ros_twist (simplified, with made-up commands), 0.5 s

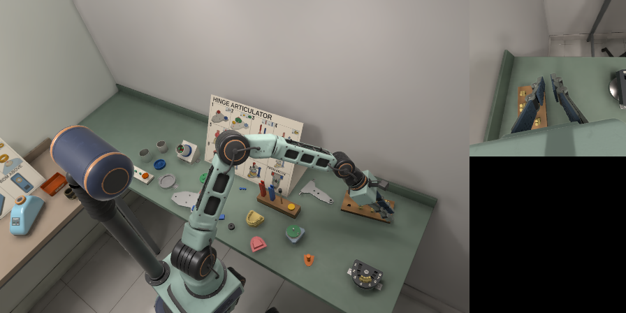R 613 -311 106, 28 -52 -81, -88 -48 0, 18. Base. Camera -72 -551 1191, 36 58 -73, 72 -67 -18

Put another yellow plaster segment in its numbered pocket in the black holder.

twist: {linear: {x: 0.154, y: 0.086, z: -0.049}, angular: {x: -0.01, y: -0.01, z: -0.39}}
gripper: {position: 0.018}
cmd_vel: {linear: {x: 0.000, y: 0.000}, angular: {z: 0.000}}
